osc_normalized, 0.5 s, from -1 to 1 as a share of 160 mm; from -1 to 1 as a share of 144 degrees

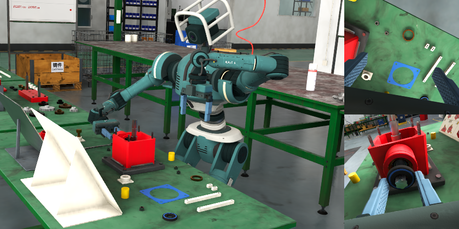R 480 -83 86, 19 96 -18, 98 -20 0, 45. L 425 309 253, 0 -1 -100, 1 100 -1, 110. Base. Camera 1729 1441 654, -70 -67 -23, -70 71 6

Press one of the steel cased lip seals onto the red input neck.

[0.030, 0.166, 0.002, 0.000, 0.000, 0.000, 0.29, 0.000, 0.000, 0.000, 0.000, 0.000, 0.000, -1.00, 0.000, 0.000, 0.000]
